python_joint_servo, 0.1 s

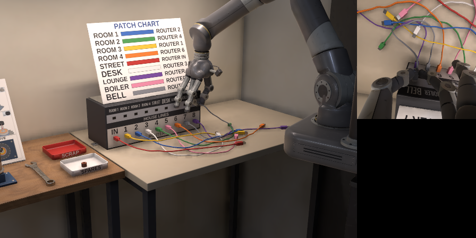R joints 27 31 28 97 -36 62 -90, 638 -70 134, 8 -4 -100, 14 99 -3, 8, tips 0 -17 175, 30 95 176, 0 14 177, -30 95 176. Torso joints 773. Base. Camera -402 1374 604, 59 -75 -29, -78 -62 0
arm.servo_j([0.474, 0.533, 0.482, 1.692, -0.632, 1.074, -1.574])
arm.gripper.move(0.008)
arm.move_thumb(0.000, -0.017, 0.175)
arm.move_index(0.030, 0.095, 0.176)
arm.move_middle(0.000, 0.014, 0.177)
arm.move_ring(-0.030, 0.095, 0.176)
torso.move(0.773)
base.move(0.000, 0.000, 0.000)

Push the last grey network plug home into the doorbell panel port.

arm.servo_j([0.478, 0.535, 0.484, 1.693, -0.636, 1.039, -1.581])
arm.gripper.move(0.000)
arm.move_thumb(0.000, 0.005, 0.164)
arm.move_middle(0.000, -0.023, 0.156)
